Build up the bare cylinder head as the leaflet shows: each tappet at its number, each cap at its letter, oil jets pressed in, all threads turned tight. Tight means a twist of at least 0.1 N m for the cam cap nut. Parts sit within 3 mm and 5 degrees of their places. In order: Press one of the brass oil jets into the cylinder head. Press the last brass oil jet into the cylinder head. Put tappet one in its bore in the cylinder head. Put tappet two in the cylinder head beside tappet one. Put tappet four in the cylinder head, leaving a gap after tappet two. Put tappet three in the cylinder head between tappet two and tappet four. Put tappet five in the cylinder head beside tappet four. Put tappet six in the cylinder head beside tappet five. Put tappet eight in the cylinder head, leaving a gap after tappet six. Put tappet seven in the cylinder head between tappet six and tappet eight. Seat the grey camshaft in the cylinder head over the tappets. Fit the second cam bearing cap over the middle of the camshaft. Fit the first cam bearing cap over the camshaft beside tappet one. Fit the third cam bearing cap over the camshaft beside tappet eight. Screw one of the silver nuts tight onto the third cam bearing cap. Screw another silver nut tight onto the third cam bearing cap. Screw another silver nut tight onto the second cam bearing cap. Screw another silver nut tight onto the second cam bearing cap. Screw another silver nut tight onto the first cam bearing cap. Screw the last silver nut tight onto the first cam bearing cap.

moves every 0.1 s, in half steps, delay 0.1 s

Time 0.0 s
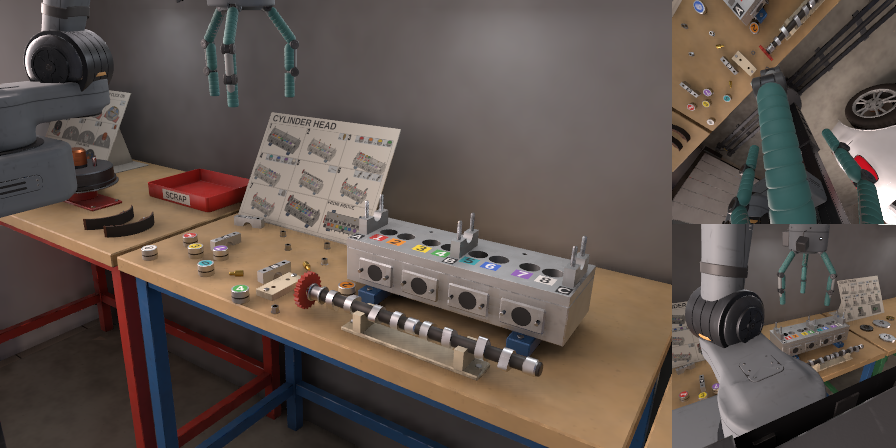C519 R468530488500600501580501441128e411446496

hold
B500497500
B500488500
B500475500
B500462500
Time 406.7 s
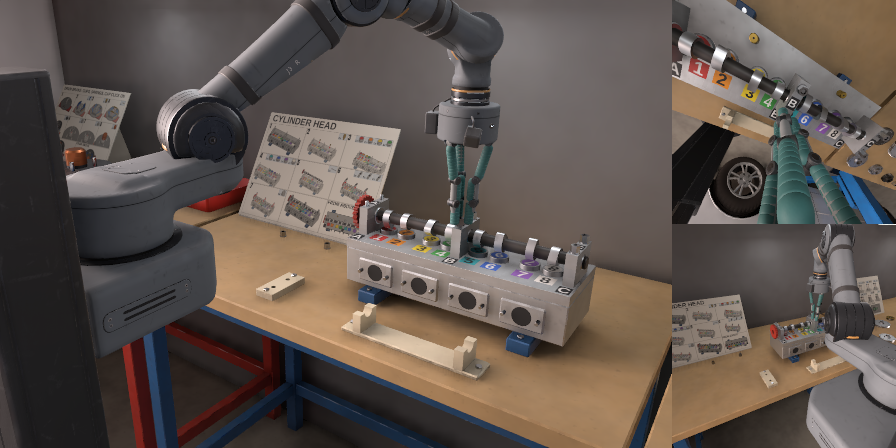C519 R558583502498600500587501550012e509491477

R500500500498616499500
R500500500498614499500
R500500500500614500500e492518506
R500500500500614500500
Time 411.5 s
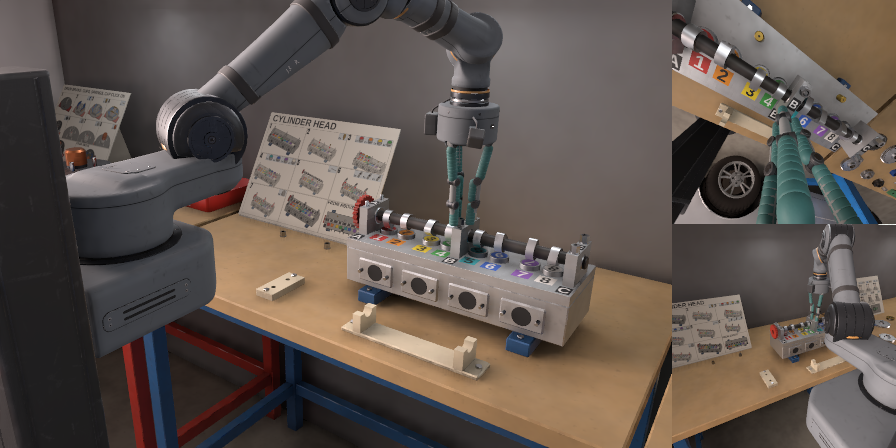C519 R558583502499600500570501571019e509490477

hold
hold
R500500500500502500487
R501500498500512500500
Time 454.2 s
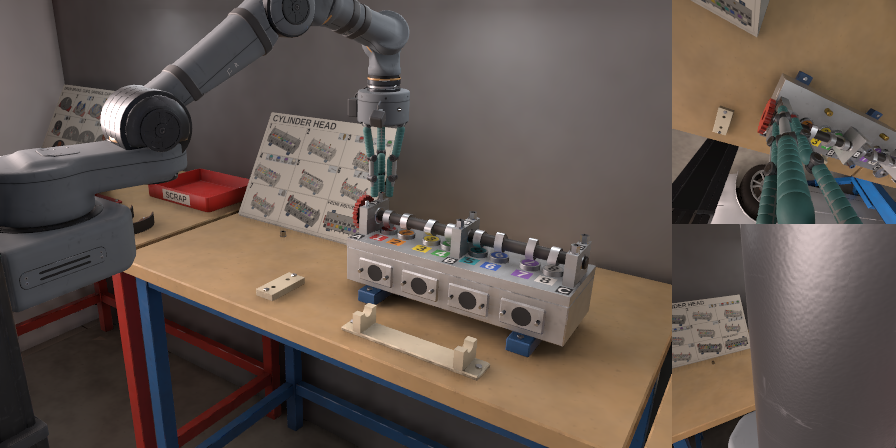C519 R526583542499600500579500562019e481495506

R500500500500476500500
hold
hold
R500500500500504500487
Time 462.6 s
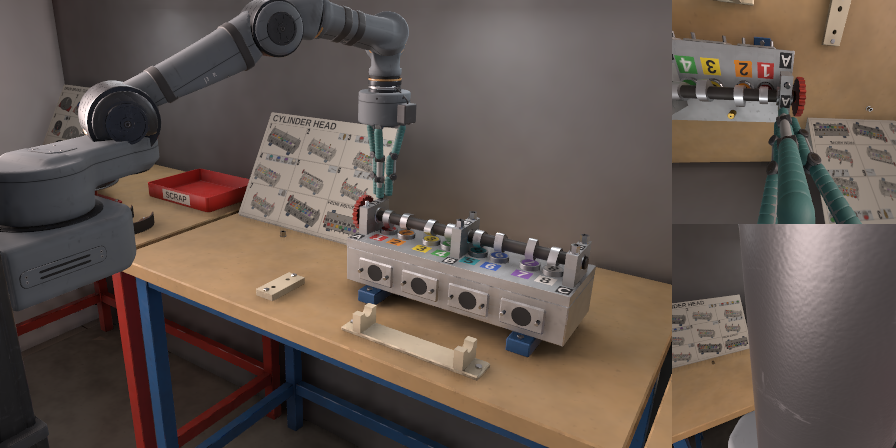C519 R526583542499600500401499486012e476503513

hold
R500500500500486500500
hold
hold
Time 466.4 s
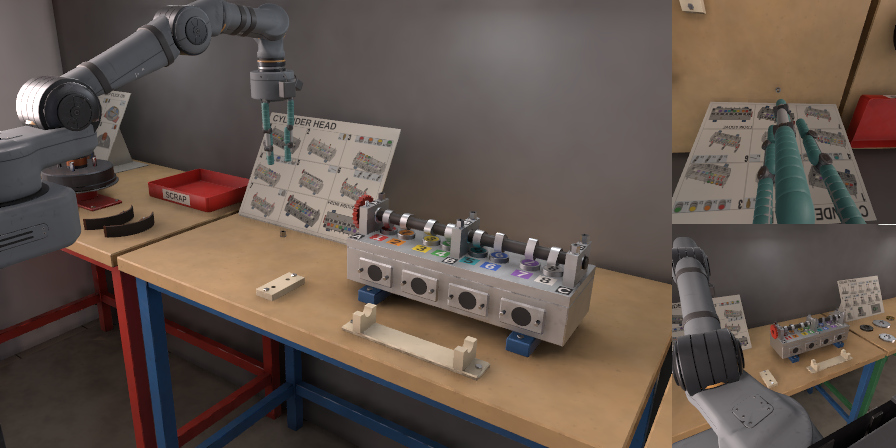C519 R467579599500600500401500485040e430506553

hold
hold
hold
hold
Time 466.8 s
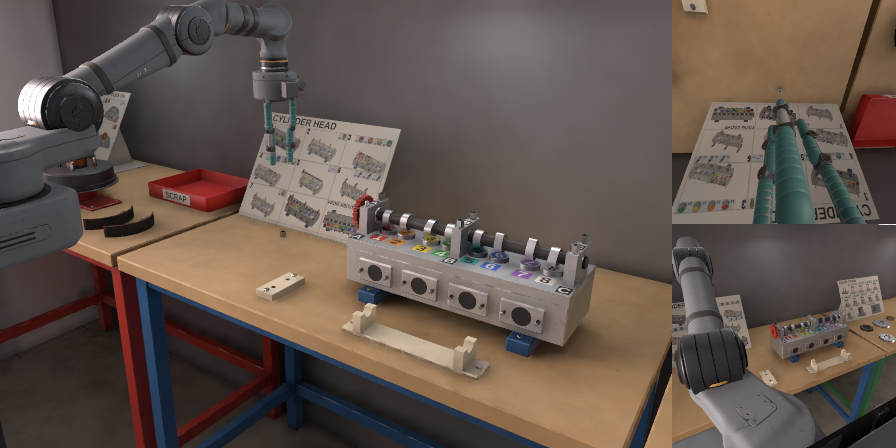C519 R467579598500600500401500485040e430506553

hold
hold
R500500500500498500484
R502506504500484500500
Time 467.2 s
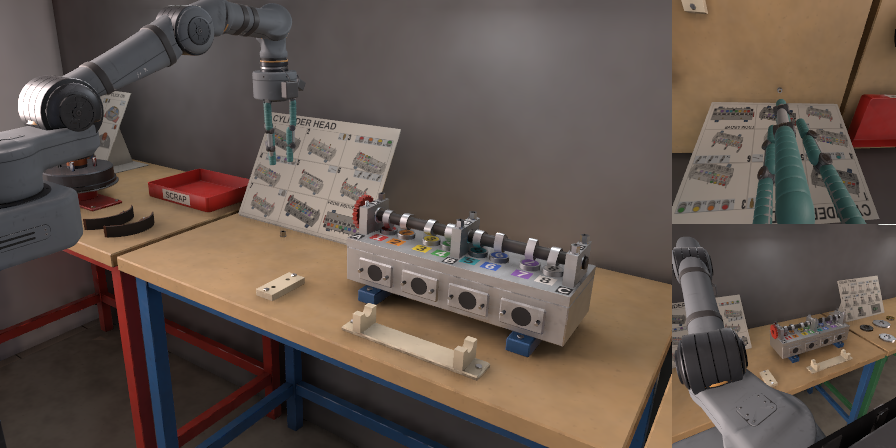C519 R468579598500600500401500485040e430506553

R506516508500466500500
R506536508500446500500
R503554505500434500500
R500560503500428500500
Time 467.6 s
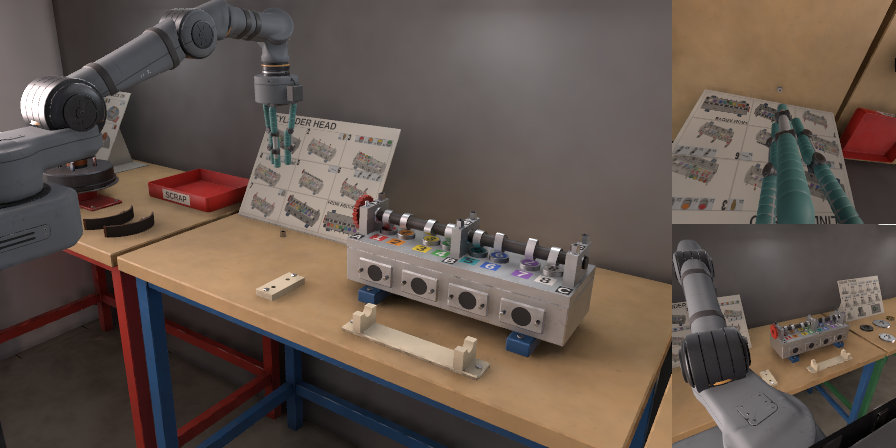C519 R468583599500600500408500461024e432508554

R500560503500426500500
R503562503500426500500
R503562503503428500500
R502562501503428500500
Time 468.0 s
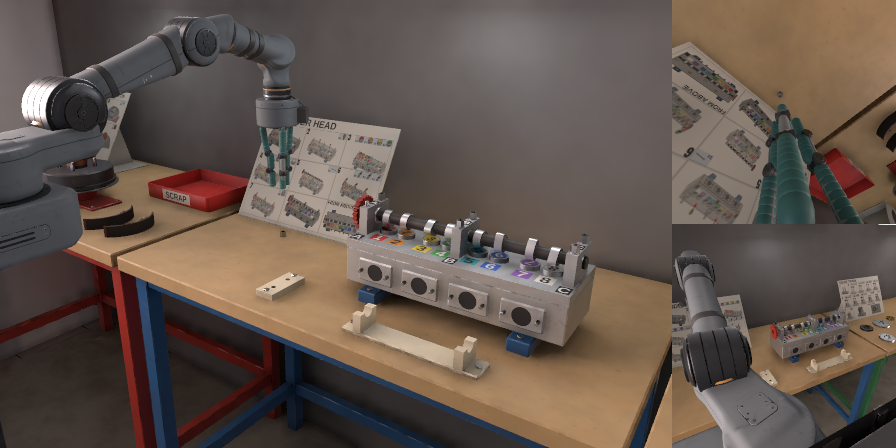C519 R469597600500600499442499419024e433512555

R502560501501428498500
R502562501500428500500
R500564503500430500500
R503556503501446498500
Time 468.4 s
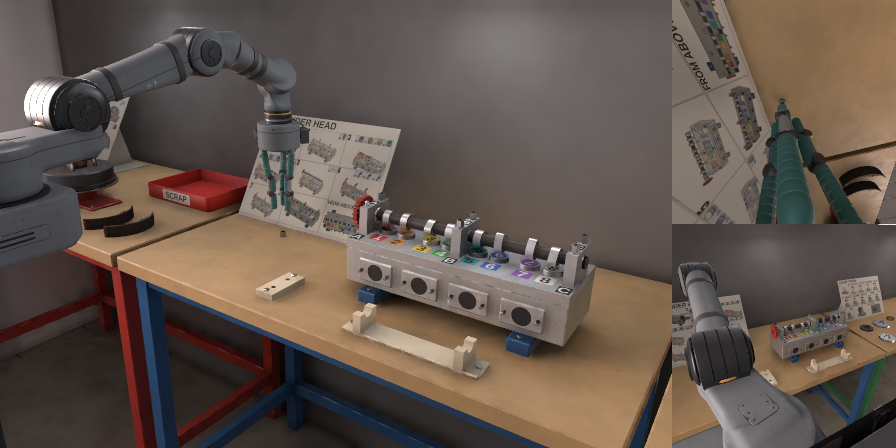C519 R469610600500600500493500400024e435517556

R500546500501464498500
R500526500500482500500
hold
hold
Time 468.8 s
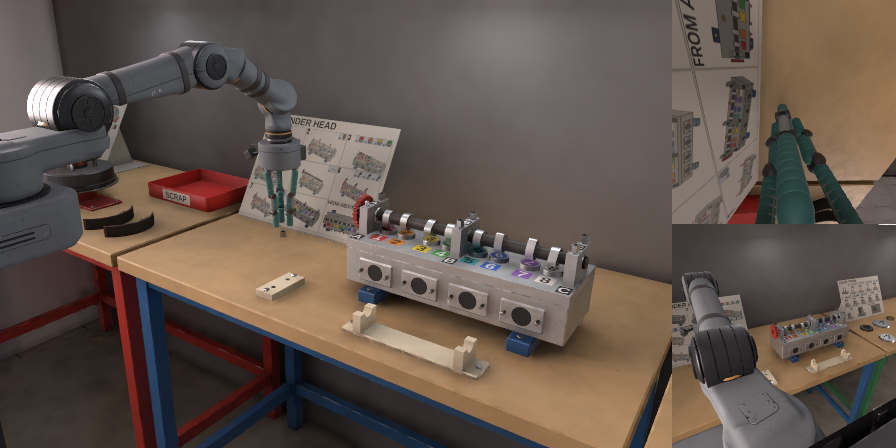C519 R469620600500600500523500403024e436523557

hold
R500512500503500500500
R500524497503498500500
R500528497
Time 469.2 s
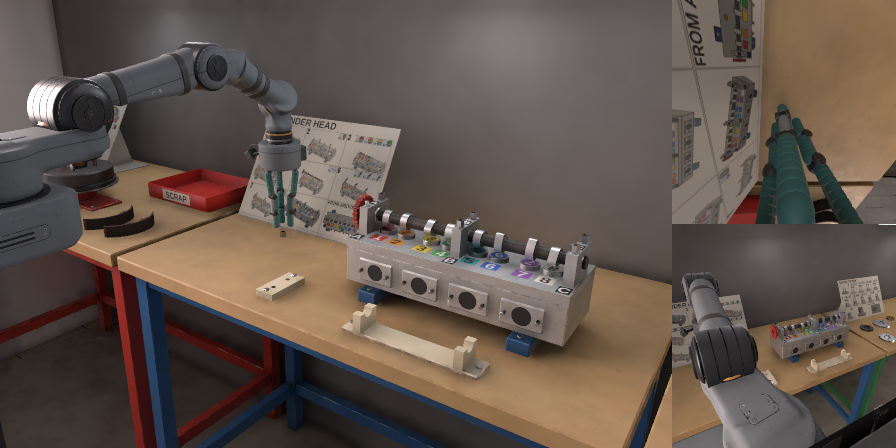C519 R469621600500600501523501403024e436523557

R500522500500498500482
R500514500
R500506500500502500500
hold
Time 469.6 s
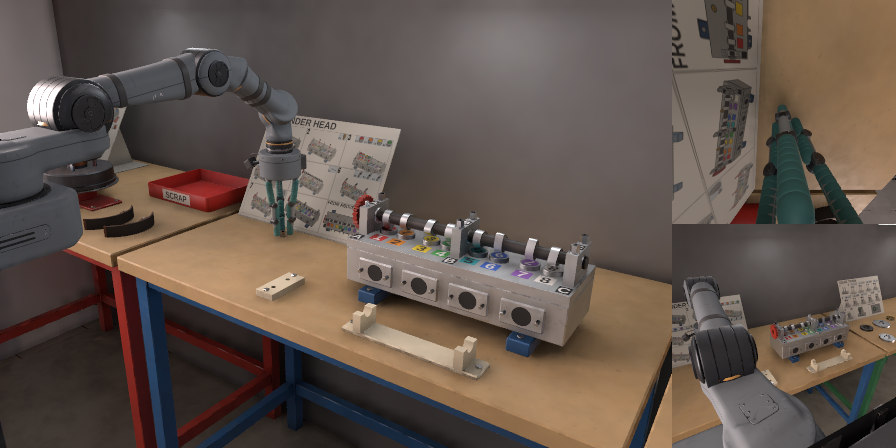C519 R469626600500600501524501403018e437526557

R500500500500502500500
R500500500500502500500
hold
hold
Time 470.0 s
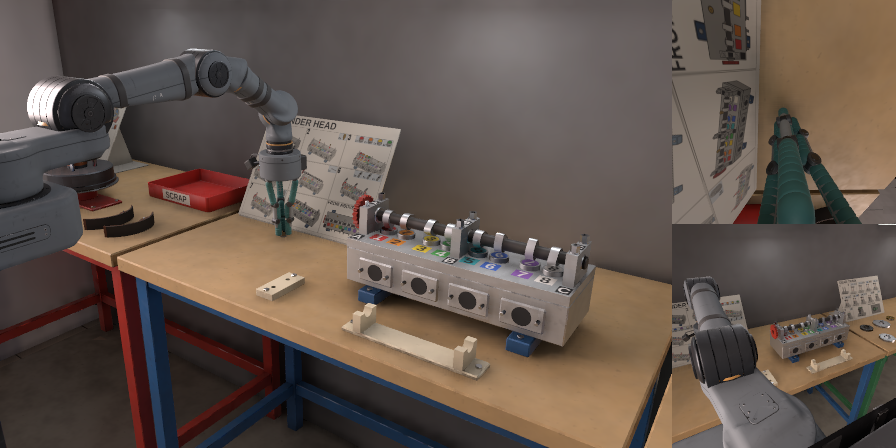C519 R469626600500600501522501403012e437526557

R500492500
R503480497500496500500
R517462477500476500500
R531450455500454500500
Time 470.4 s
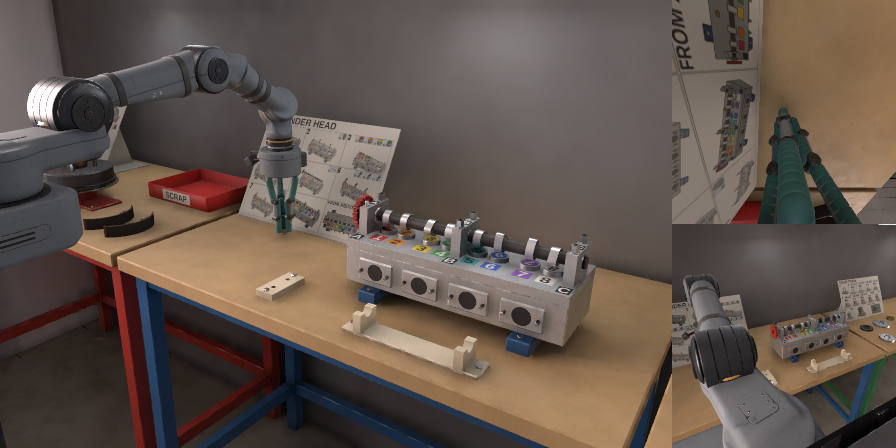C519 R469623599500600501526501403012e437524557

R542444439499438502500
R544446433497430503500
R547448432497426500500
R547450432497426500500
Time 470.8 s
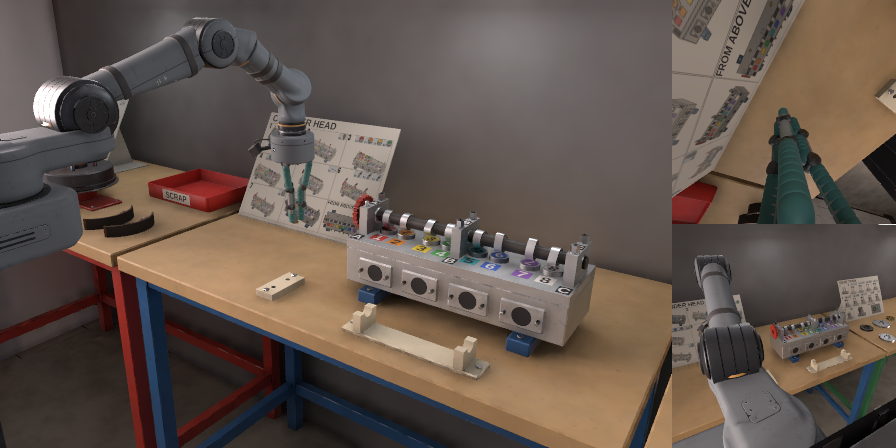C519 R479611586499600502567502426012e443511548

R546448431497428500500
R546448431497426503500
R547448432497426503500
R547448432499426502500
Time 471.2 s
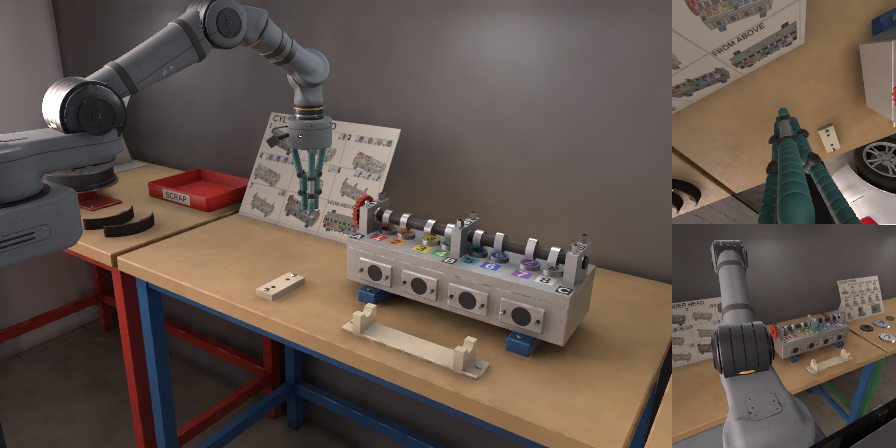C519 R489600572499600501596501473012e449502537

R547448432499426502500
R547450432499426502500
R548450431500426500500
R548452431500426500500
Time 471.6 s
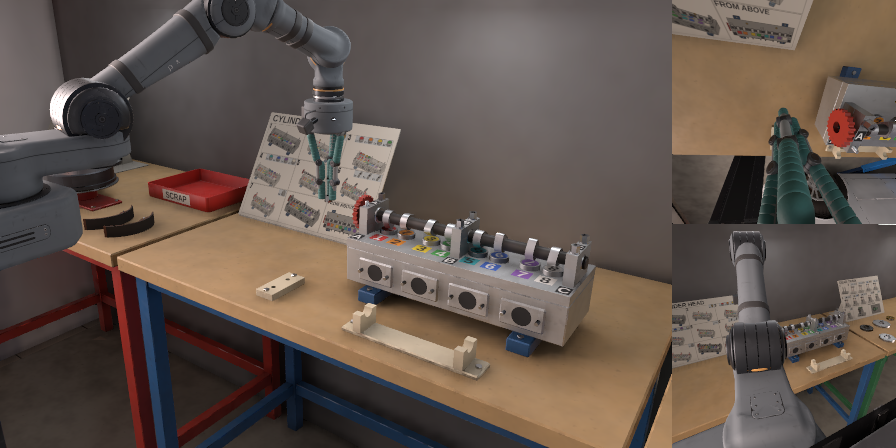C519 R500589557498600500596502528012e455496526

R546454431499428502500
R548456431499426502500
R550466429500426500500
R550480429500430500500
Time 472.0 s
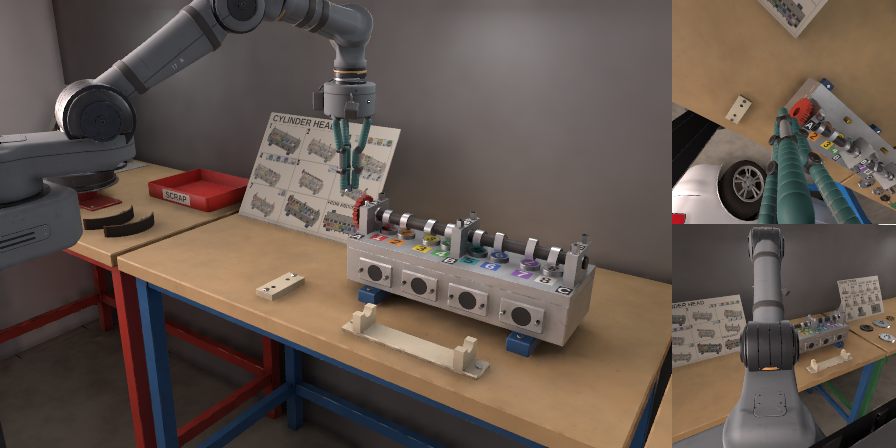C519 R510579542498600500567501575012e460494515

R540502444500446500500
R527520462500464500500
R511518483498482499500
R503506497
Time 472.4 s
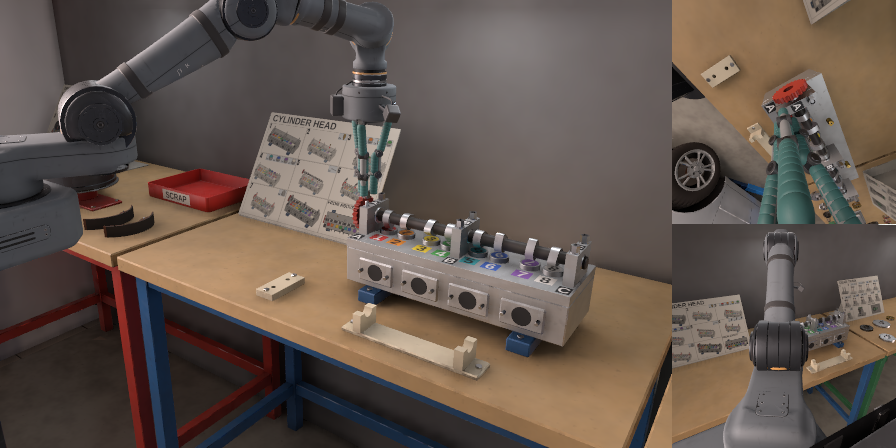C519 R518580531498600500537501593012e466497507

hold
hold
hold
R502502501
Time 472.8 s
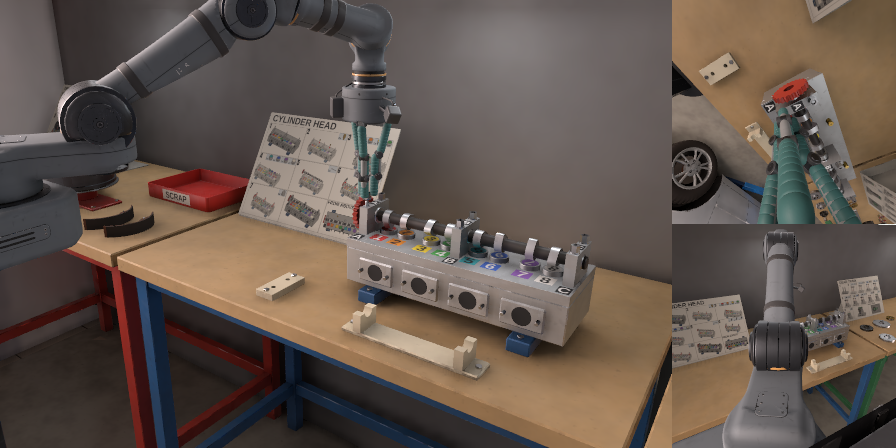C519 R518580531499600499536501593012e466496507

R500504500503500500500
R500508500
R500508500
R500510500
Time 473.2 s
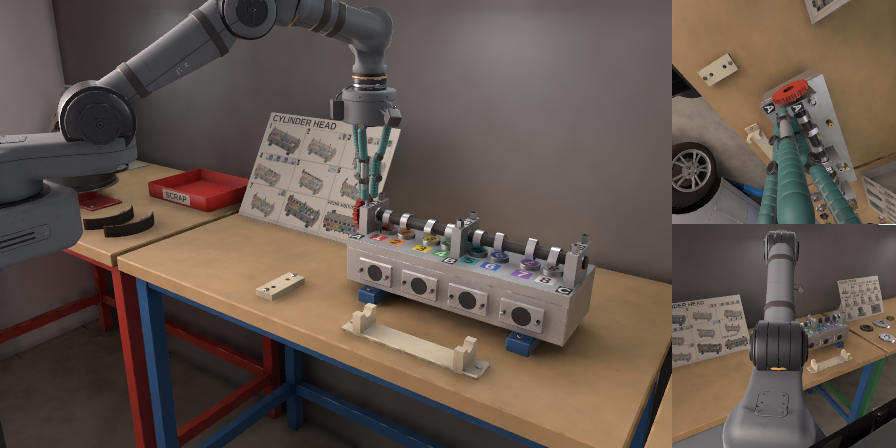C519 R518581532499600501536500593012e466496506

R500510500
hold
hold
R500502500500550500500
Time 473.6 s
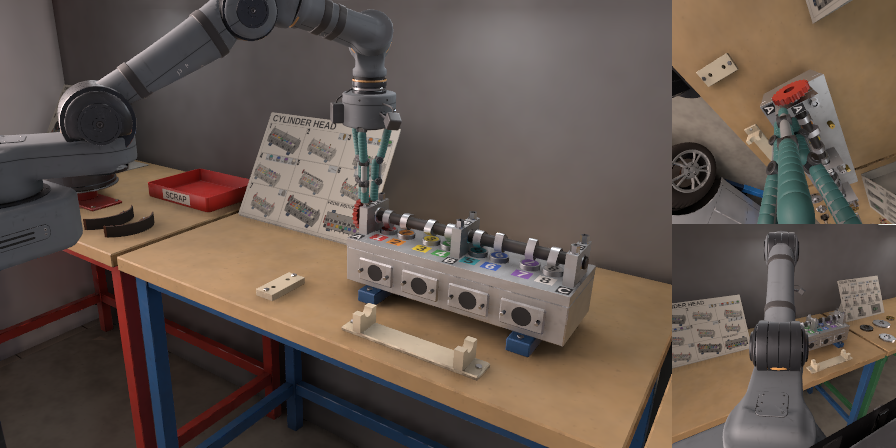C519 R518582531499600501536500593012e467497506

R500502500500598500500
R500502500498616499500
R500502500500616500500
R500502500500616500500
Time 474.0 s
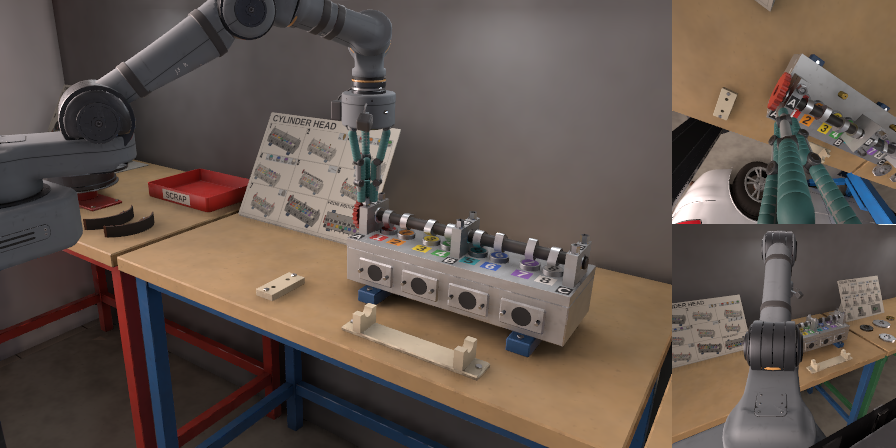C519 R518582531500600500587500550012e466496507

R500502500500616500500
R500502500500616500500
R500502500500616500500
R500502500500618500500e494512516
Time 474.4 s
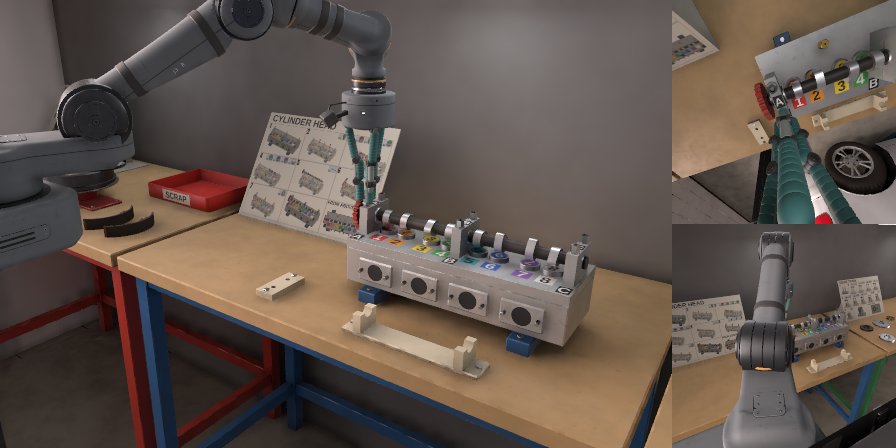C519 R518582531499600500594501465012e465497509

R500502500500616500500
R500502500498616499500
R500502500498618499500
R500502500500616500500
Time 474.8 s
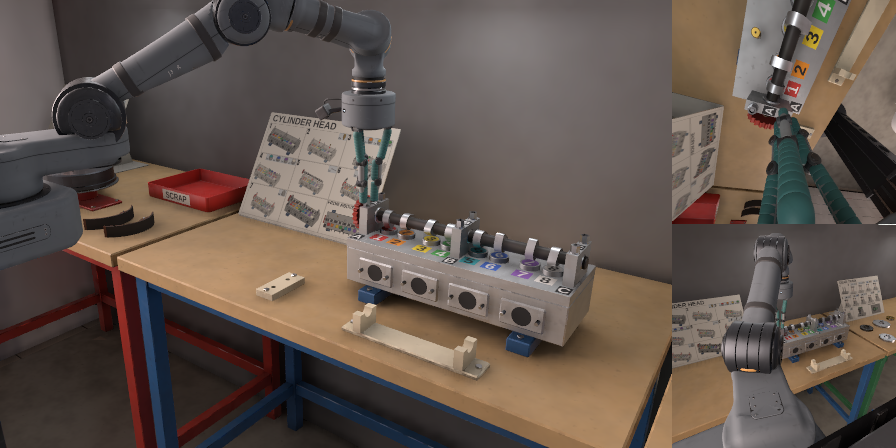C519 R518582532499600500533500406012e464499512

R500502500500616500500
R500502500498616499500
R500502500498618499500
R500502500500618500500
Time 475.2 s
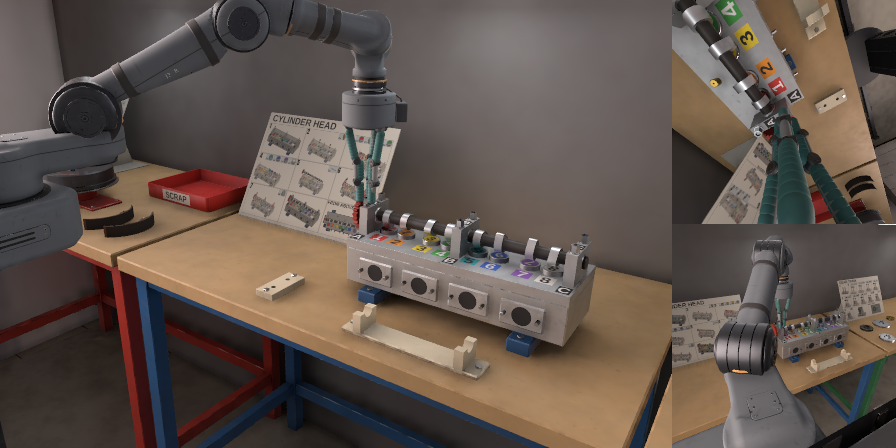C519 R518582532499600500449499414012e463502513

R500502500501618498500
R500502500498616499500
R500502500498614499500
R500502500498616499500
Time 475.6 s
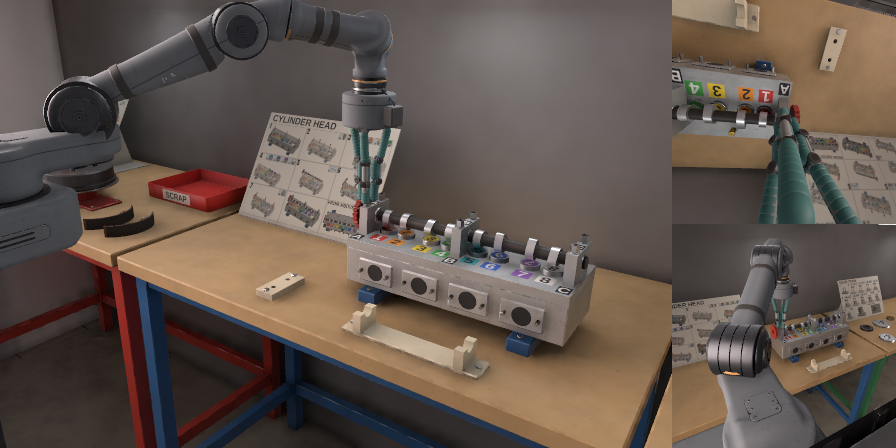C519 R518583532499600500401499485012e463505514

R500502500498618499500e498528509
R500502500500616500500
R498502499500616500500
R498502499498616499500
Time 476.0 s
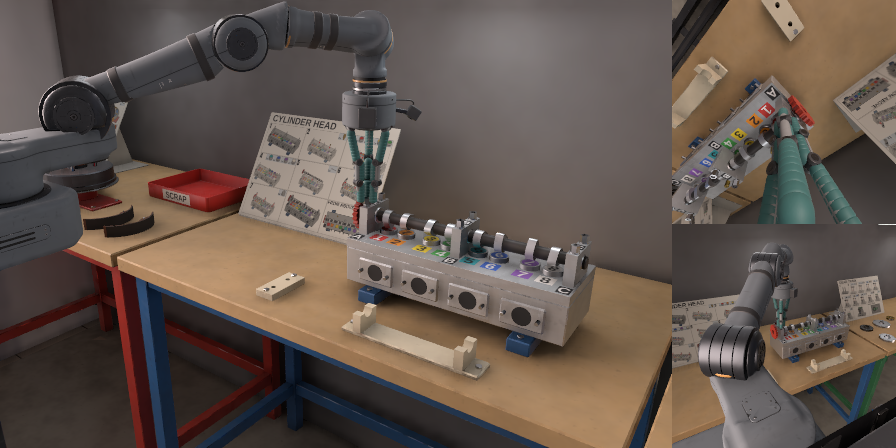C519 R518583532499600500425499566012e462509516

R498502499498610499510
R498502499500570500508
R500500500500520500500
R502498501500458500500
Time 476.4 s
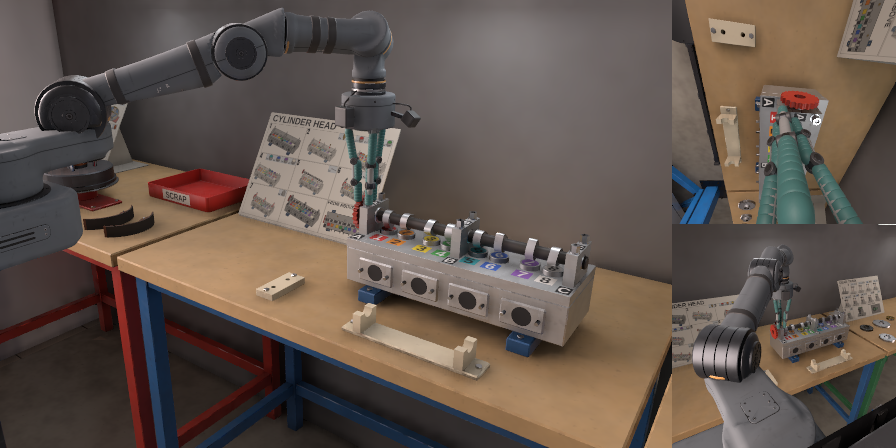C519 R518583531499600500479499598020e462513516

R502498501499408502500
R500498500500386500500
R500498500502384501500
R500496500500384500500
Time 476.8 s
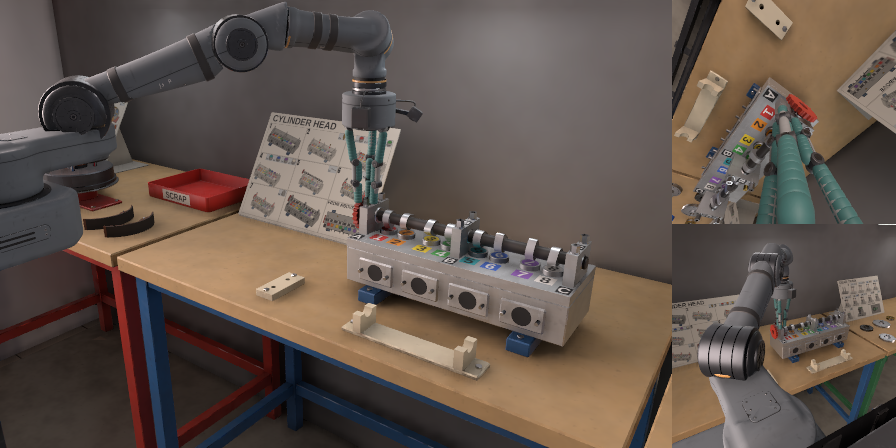C519 R518583532499600500424499564020e462510516

R500498500500384500500e500482497
R500500500500384500500
R500500500502384501500
R500500500502384501500
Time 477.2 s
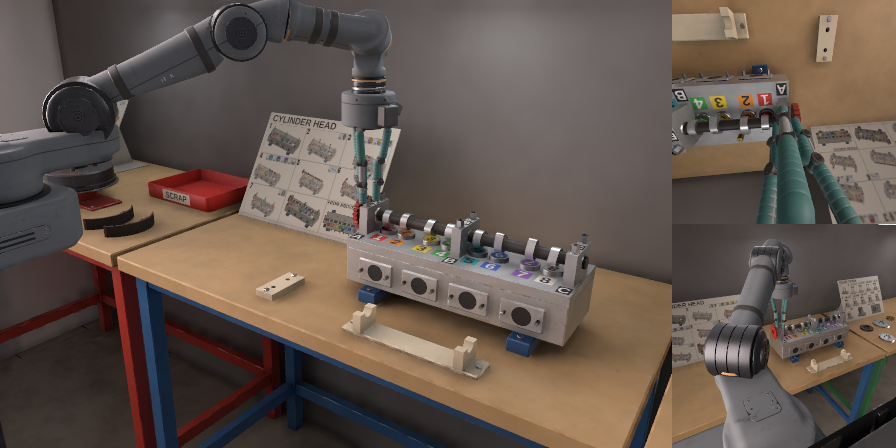C519 R518582532499600500402499482020e462505515

R501500498500384500500
R500498500500386500500
R502498501502386501500
R502500501502384501500
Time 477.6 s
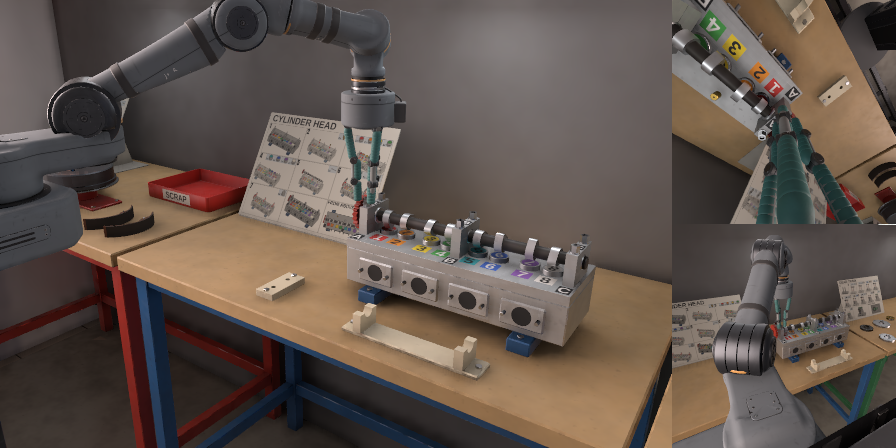C519 R518582532500600500450500413020e463501514

R501502498500384500500
R498500499500384500500
R499500502499384502500
R500500500500384503500
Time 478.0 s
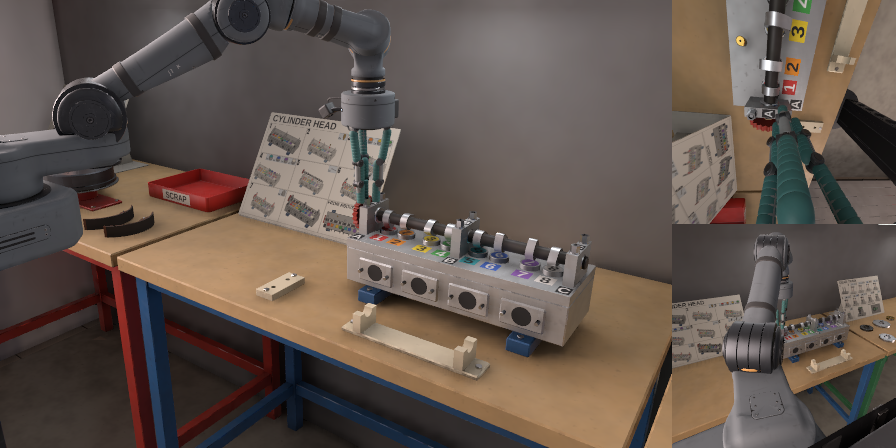C519 R518582532500600500535500406020e463498512

R500500500502384501500
R500500500502386501500
R499500502500384500500
R500500500500384500500
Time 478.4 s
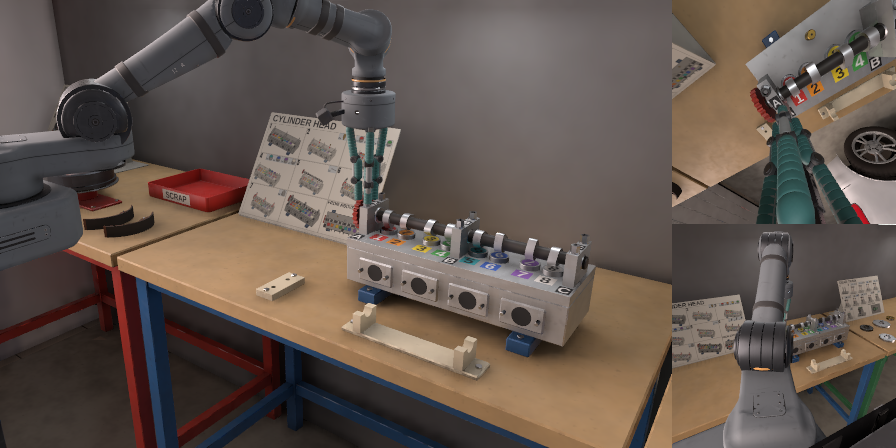C519 R518582532499600500594501466020e465497509

R500502500500384500500
R501502498499386502500
R500502500500394503500
R500502500502432501500
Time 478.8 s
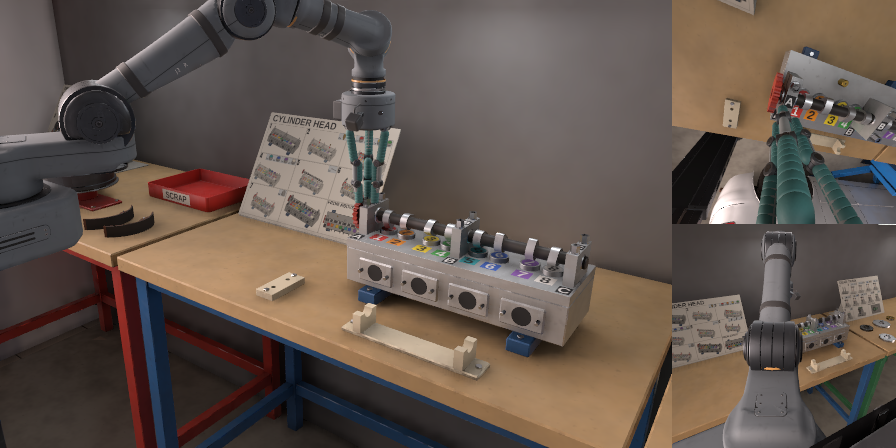C519 R518582532499600500587501550020e466496508

R500500500500476500500
hold
hold
R501500498500504500487
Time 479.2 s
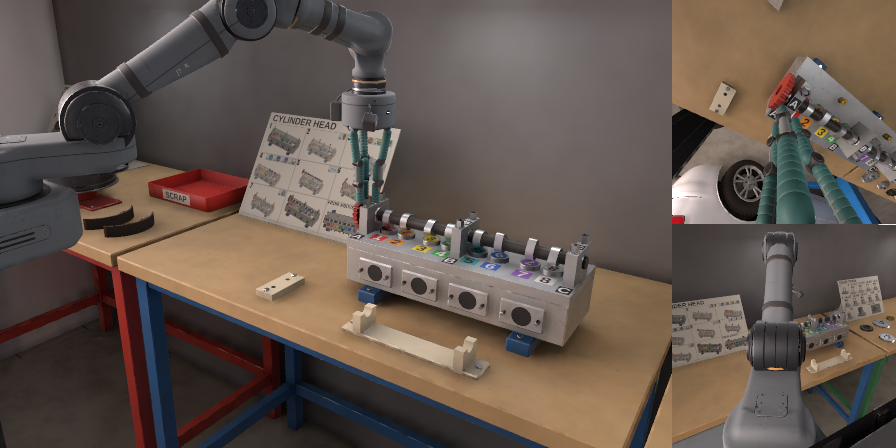C519 R518583532499600500575501566020e466497507

R501500498500512500500
R500500500500552500500
R500500500500594500500
R500500500500612500500e491502513
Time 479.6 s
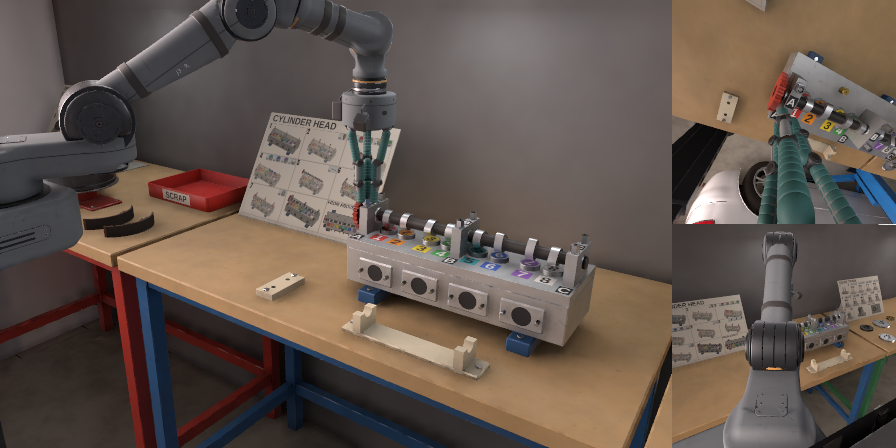C519 R518583531499600500590501544013e466497507

R500500500501614498500
R500500500498614499500
R500500500498614499500
R500500500500616500500
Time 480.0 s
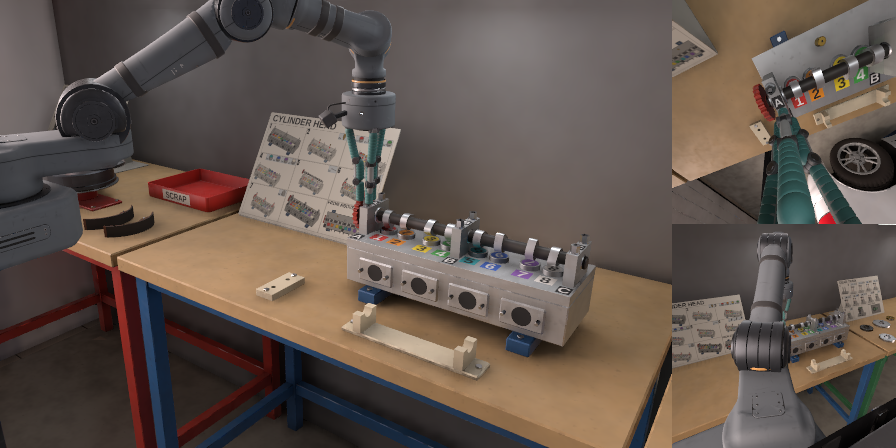C519 R518583532499600500592501460012e465497510

R500500500500616500500
R500500500500616500500
R500500500500614497500
R500500500498614499500
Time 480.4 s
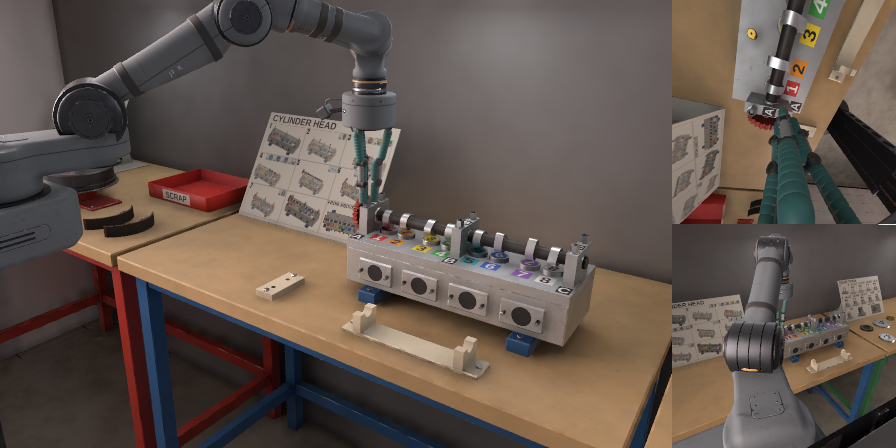C519 R518583532499600500529500404012e464499512

R500500500500616500500
R500500500500616500500
R500500500500614497500
R500500500498614499500
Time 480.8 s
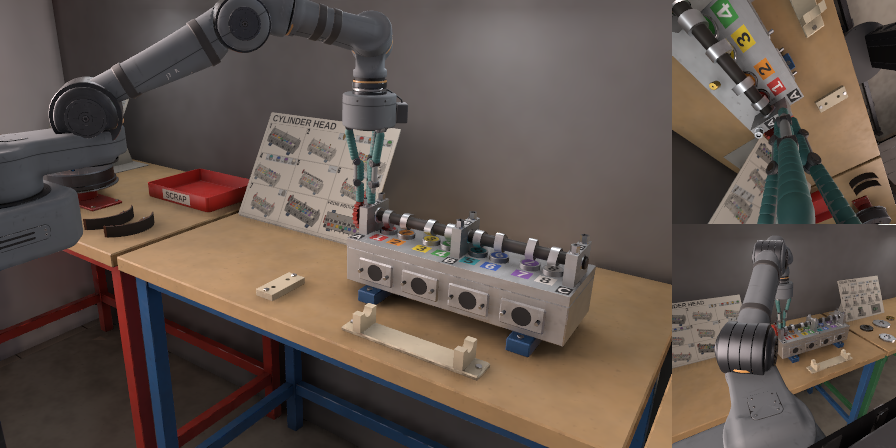C519 R518583532499600500446499416012e463502513

R500500500498614499500
R500500500498614499500
R500500500498616499500
R500500500498616499500e496522507
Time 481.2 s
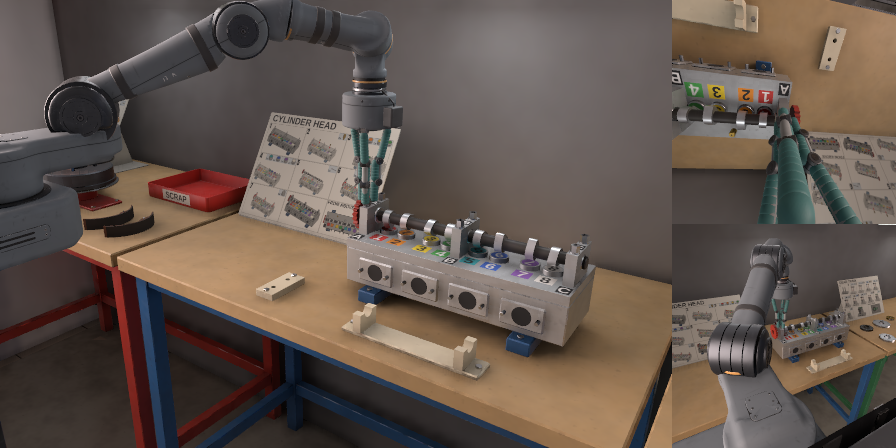C519 R518583532499600500401499487012e463504514

R498500499501614498500
R498500499498614499500
R500500500498616499500
R500500500500614500500
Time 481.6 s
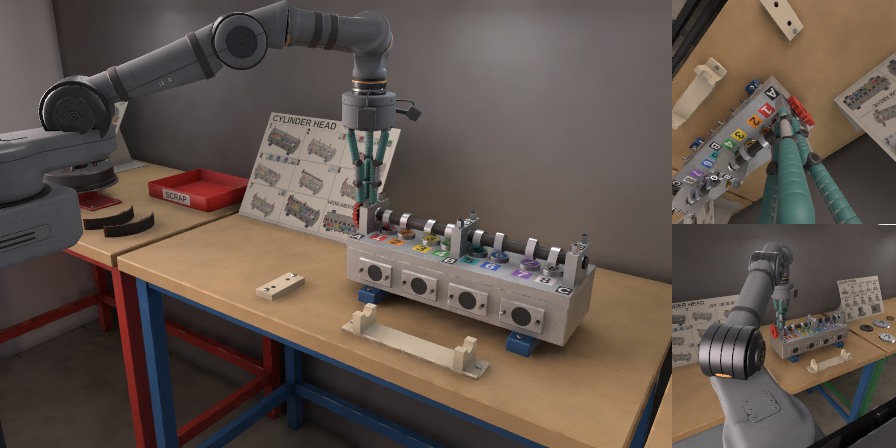C519 R518583532499600500426499567012e462509516

R498500499500606500510e500526503
R498500499500568500507
R498500499500520500500
R499500502500458500500
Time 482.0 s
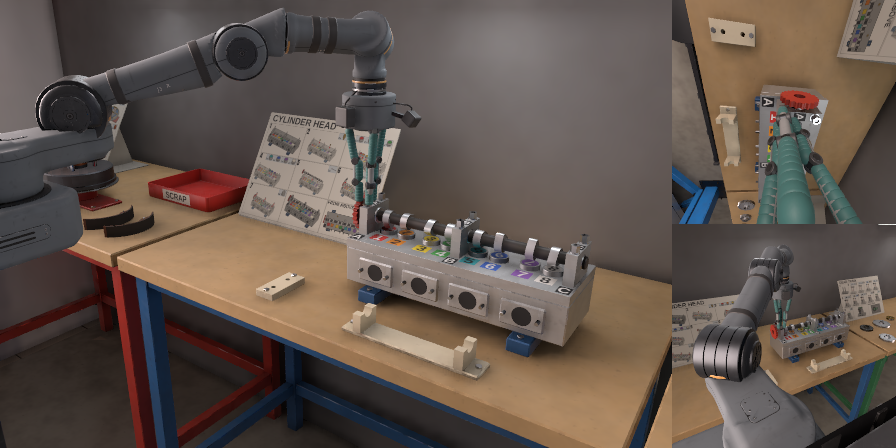C519 R518583531499600500479499598019e462513516

R502498501500408500500
R502496501500386500500
R500496500500384500500
R500498500500384500500
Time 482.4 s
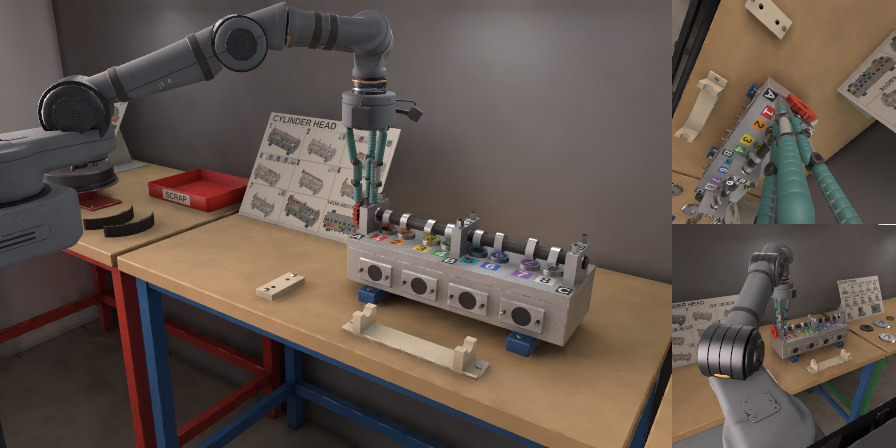C519 R518582532499600500423499564019e462510516

R500500500500386500500
R500500500499384502500
R500498500500384500500
R500500500502384501500
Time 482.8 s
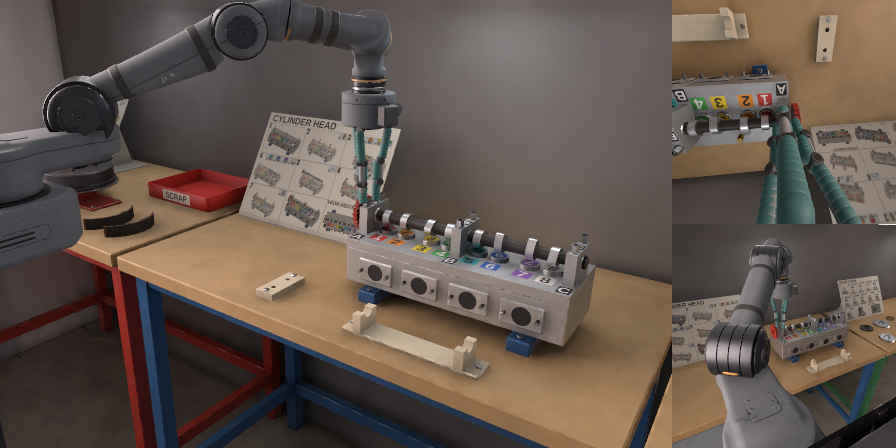C519 R518582532499600499402499483019e462505515

R500500500502384501500
R500500500502384501500
R502498501500384500500
R500500500500384500500
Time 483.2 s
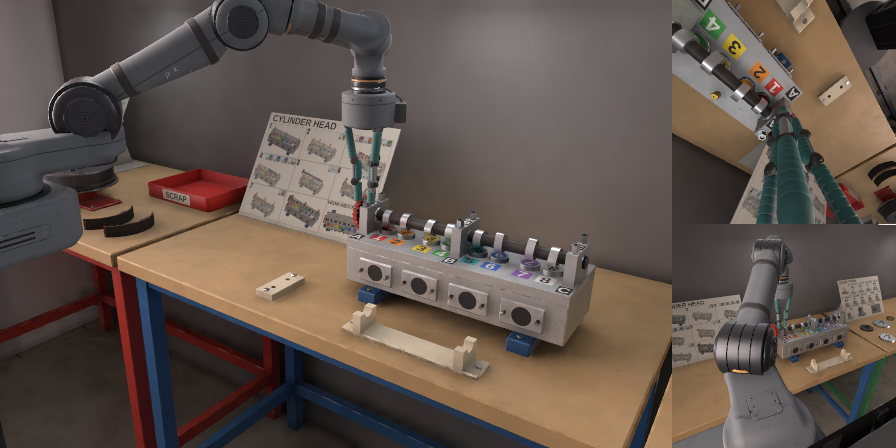C519 R518582532499600500450500413019e463501513

R500500500499386502500
R501500498500384503500
R500500500502384501500e502496494
R500500500502384501500
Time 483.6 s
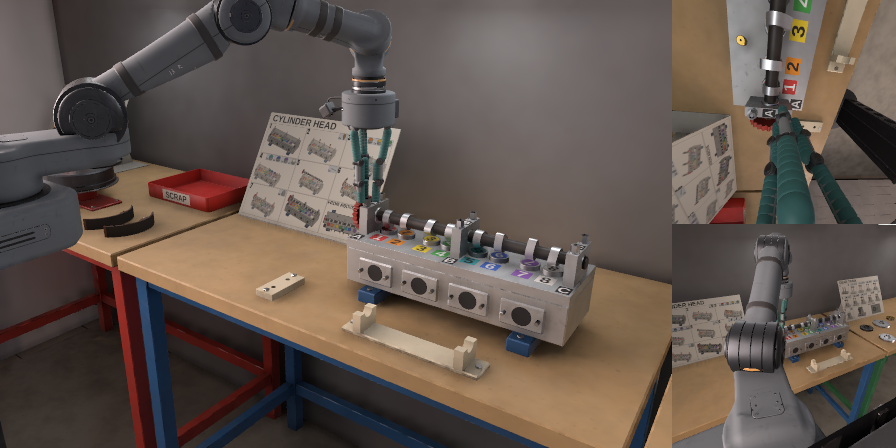C519 R518582531499600500535500406019e464499512

R499500502500386500500
R500500500500386500500
R501500498502384501500
R498500499500384503500
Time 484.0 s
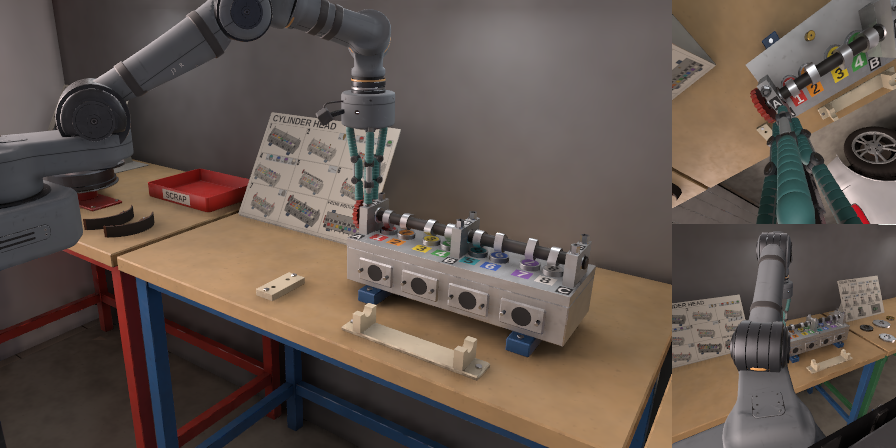C519 R518582532500600500594500466019e464497510

R500502500500384500500
R502502501500384500500
R500502500500394500500
R500502500500434500500
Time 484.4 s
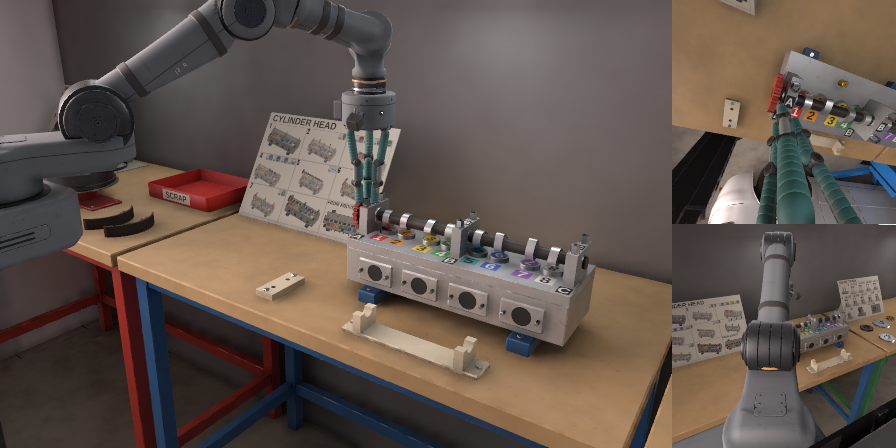C519 R518582532499600500587501550019e466497508

R500500500500476500500
hold
hold
R500500500500504500487
